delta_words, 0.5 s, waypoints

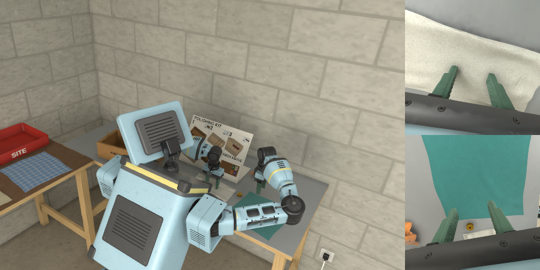R 353 1004 1306, 1 100 0, -54 0 -84, 53. L 118 1123 1478, 0 100 0, -85 0 53, 53. Base. Camera 1137, 3 48 88, 100 -6 0

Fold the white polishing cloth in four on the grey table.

R right 0 tipaway 0 L down 5 tipaway 0 close 3
